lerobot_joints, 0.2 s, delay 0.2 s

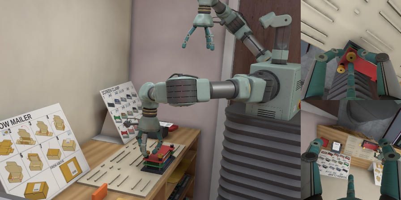R joints 132 9 -80 78 -108 145 112, 381 1 512, 0 0 -100, 0 100 0, 142, tips 0 -82 147, 71 41 147, -71 41 147. L joints 96 70 -109 114 -121 93 2, 411 385 92, 0 0 -100, 97 -25 0, 39, tips 0 27 147, 24 -14 146, -24 -13 146. Torso joints 410. Base. Camera -282 1517 577, 51 -84 -20, -85 -53 6
{"right_j1.pos": 131.7, "right_j2.pos": 9.1, "right_j3.pos": -80.4, "right_j4.pos": 77.7, "right_j5.pos": -108.0, "right_j6.pos": 144.8, "right_j7.pos": 112.5, "right_grip.pos": 100, "right_thumb_x.pos": 0.0, "right_thumb_y.pos": -81.8, "right_thumb_z.pos": 146.7, "right_index_x.pos": 70.7, "right_index_y.pos": 40.8, "right_index_z.pos": 146.7, "right_middle_x.pos": -70.7, "right_middle_y.pos": 40.8, "right_middle_z.pos": 146.7, "left_j1.pos": 96.4, "left_j2.pos": 70.0, "left_j3.pos": -108.6, "left_j4.pos": 114.2, "left_j5.pos": -121.3, "left_j6.pos": 92.8, "left_j7.pos": 1.9, "left_grip.pos": 27, "left_thumb_x.pos": 0.0, "left_thumb_y.pos": 27.4, "left_thumb_z.pos": 146.6, "left_index_x.pos": 23.8, "left_index_y.pos": -13.8, "left_index_z.pos": 146.4, "left_middle_x.pos": -24.1, "left_middle_y.pos": -13.4, "left_middle_z.pos": 146.3, "t1.pos": 409.9, "forward.pos": 0.0, "left.pos": 0.0, "turn_left.pos": 0.0}

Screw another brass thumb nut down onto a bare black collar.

{"right_j1.pos": 131.7, "right_j2.pos": 9.1, "right_j3.pos": -80.4, "right_j4.pos": 77.6, "right_j5.pos": -108.0, "right_j6.pos": 144.8, "right_j7.pos": 112.4, "right_grip.pos": 100, "right_thumb_x.pos": 0.0, "right_thumb_y.pos": -81.8, "right_thumb_z.pos": 146.7, "right_index_x.pos": 70.7, "right_index_y.pos": 40.8, "right_index_z.pos": 146.8, "right_middle_x.pos": -70.7, "right_middle_y.pos": 40.8, "right_middle_z.pos": 146.8, "left_j1.pos": 89.6, "left_j2.pos": 70.7, "left_j3.pos": -100.0, "left_j4.pos": 114.2, "left_j5.pos": -124.0, "left_j6.pos": 96.7, "left_j7.pos": 59.6, "left_grip.pos": 27, "left_thumb_x.pos": 0.0, "left_thumb_y.pos": 26.9, "left_thumb_z.pos": 146.7, "left_index_x.pos": 24.2, "left_index_y.pos": -14.6, "left_index_z.pos": 146.7, "left_middle_x.pos": -25.0, "left_middle_y.pos": -13.9, "left_middle_z.pos": 146.2, "t1.pos": 409.9, "forward.pos": 0.2, "left.pos": 0.1, "turn_left.pos": 0.0}
